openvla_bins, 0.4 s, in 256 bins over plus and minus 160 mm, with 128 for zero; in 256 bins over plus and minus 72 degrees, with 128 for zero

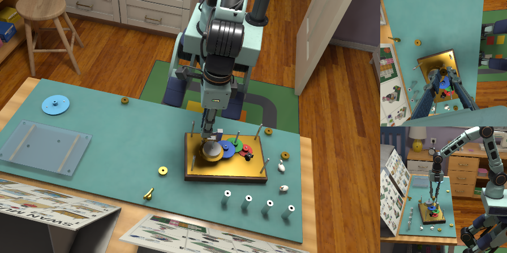R 44 1 815, -9 63 77, 0 -77 63, 22. Base. Camera 772, 9 -61 -79

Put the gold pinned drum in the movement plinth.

127 138 140 128 128 128 0 128 128 128
